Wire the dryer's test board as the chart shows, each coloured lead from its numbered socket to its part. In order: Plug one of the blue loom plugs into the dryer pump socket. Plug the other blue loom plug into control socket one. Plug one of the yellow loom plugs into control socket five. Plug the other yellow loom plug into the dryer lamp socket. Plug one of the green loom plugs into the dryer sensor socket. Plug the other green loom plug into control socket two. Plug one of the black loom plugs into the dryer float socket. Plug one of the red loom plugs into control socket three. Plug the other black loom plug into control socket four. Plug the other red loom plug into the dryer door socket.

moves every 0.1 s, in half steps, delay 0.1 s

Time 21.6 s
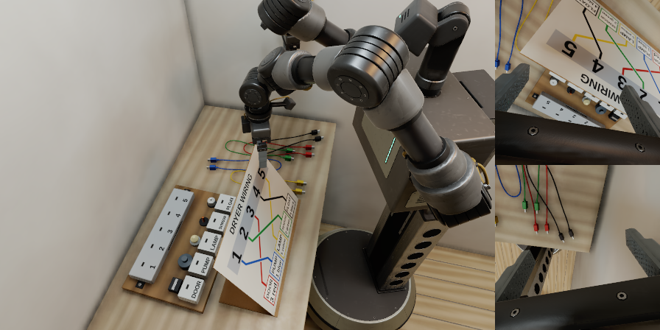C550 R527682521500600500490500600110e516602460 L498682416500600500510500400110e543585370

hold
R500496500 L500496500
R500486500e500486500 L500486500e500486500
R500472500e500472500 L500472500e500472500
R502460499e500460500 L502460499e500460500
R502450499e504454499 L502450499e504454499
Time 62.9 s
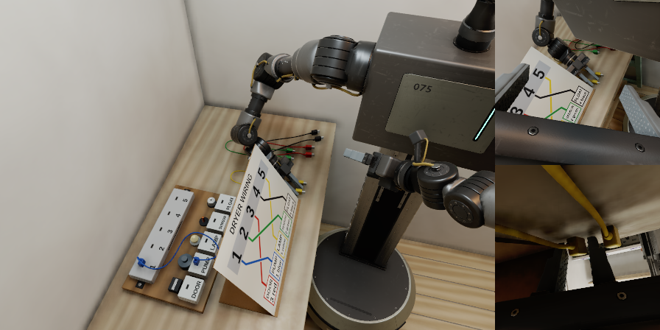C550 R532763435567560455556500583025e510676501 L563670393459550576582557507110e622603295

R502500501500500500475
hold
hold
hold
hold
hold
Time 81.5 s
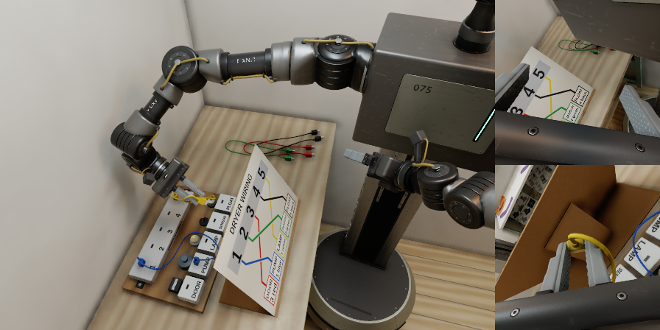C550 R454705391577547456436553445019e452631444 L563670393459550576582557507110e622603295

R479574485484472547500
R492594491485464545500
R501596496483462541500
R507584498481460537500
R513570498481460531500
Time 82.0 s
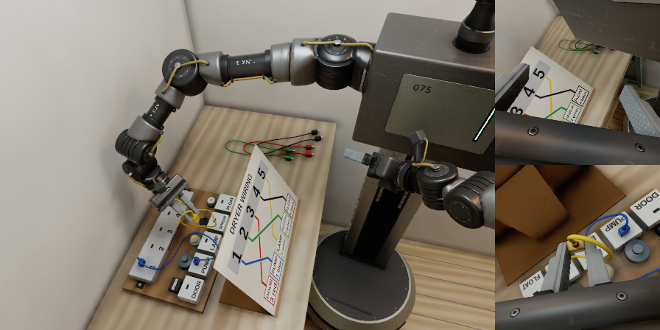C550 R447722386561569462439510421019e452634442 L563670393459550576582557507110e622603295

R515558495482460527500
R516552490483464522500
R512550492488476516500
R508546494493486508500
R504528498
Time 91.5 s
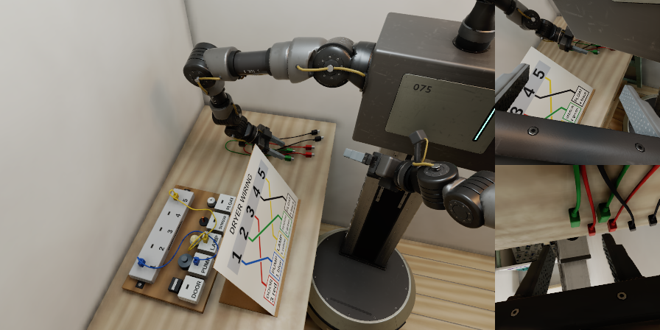C550 R521752477580560493508500600058e461645466 L563670393459550576582557507110e622603295

R518536497
R515532497
R513526498
R508516499
hold
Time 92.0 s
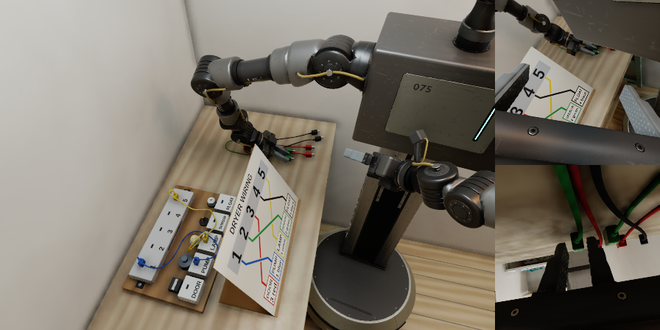C550 R526762476579560489514500599024e464655466 L563670393459550576582557507110e622603295

hold
R500498500500500500476
hold
hold
hold
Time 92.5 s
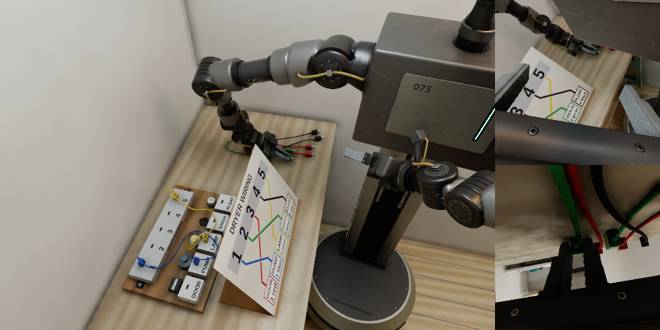C550 R526762476579560489514500599013e464656466 L563670393459550576582557507110e622603295

R500498500
R494482500
R489462501
R485448503
R486446501
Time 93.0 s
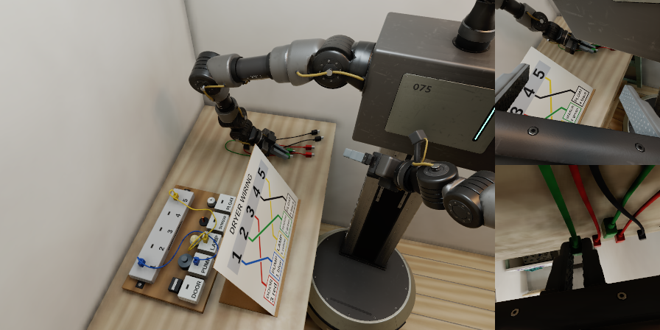C550 R524757476579560489514500599012e463652467 L563670393459550576582557507110e622603295

R490464502
hold
hold
hold
R478490492498496511500
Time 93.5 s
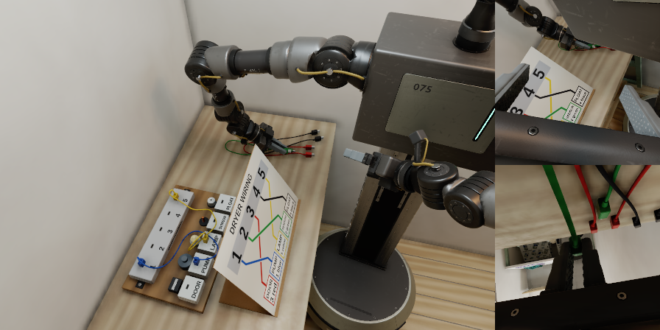C550 R523751477579560489514500599012e461644469 L563670393459550576582557507110e622603295

R455478482494492522500
R431466472489488531500
R419460465486486535500
R411456460483480538500
R408458457483476538500
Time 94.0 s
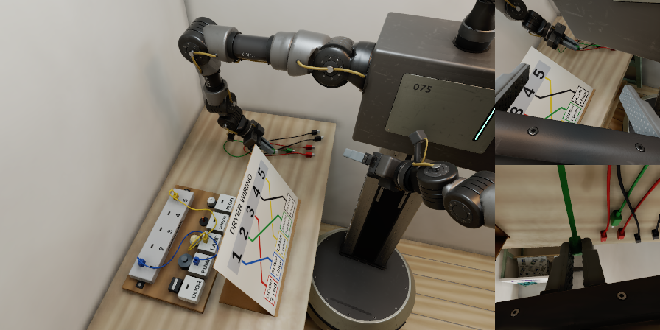C550 R507744471564576490503510599012e460628472 L563670393459550576582557507110e622603295

R407462451481470537500
R410466446480466535500
R412468443477462533500
R413470441477462533500
R418472439475460532500e512474513
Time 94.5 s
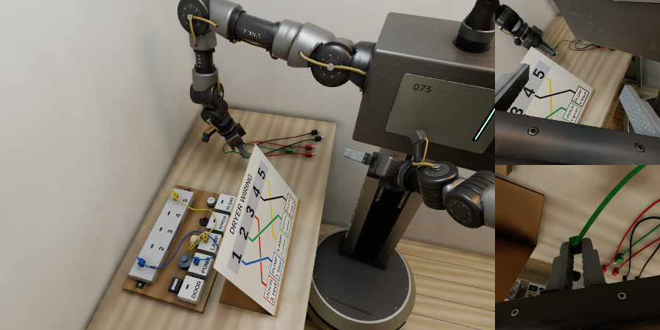C550 R485735459542590490472523593012e463609476 L563670393459550576582557507110e622603295

R420474436475460529500
R424478432474458527500
R428480430475458526500
R436482424474458527500
R449488419474460527500
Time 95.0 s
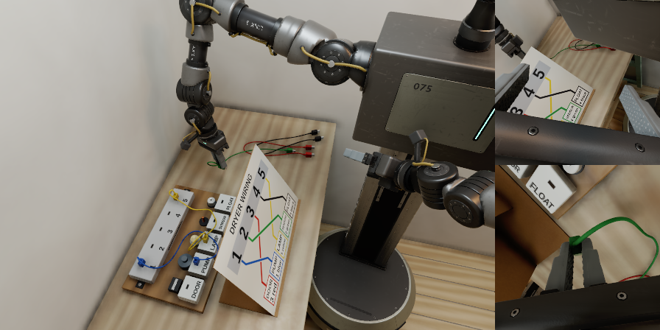C550 R463728440521596480431529566012e465605478 L563670393459550576582557507110e622603295

R468498409477462530500
R484508399478466534500
R497520397479472537500
R501532401480478538500
R502542415483486535500
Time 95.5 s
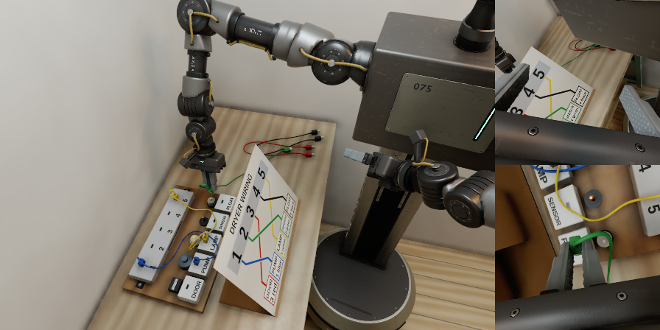C550 R457730415501593464408515536012e462611475 L563670393459550576582557507110e622603295

R502548430487492531500
R502548454491496519500
R502546473495498509500
R502528489
R501510498
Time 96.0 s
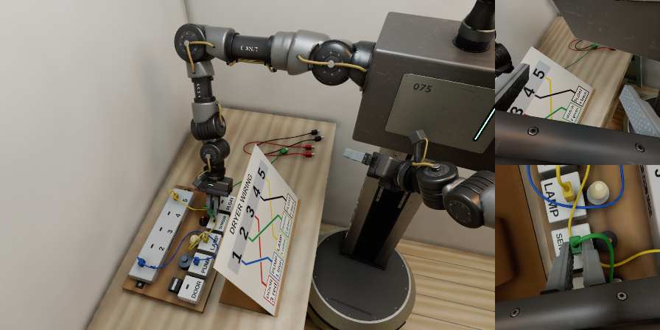C550 R457742401487589456404500529012e458627468 L563670393459550576582557507110e622603295

hold
hold
R513500509
R525504517
R524514515
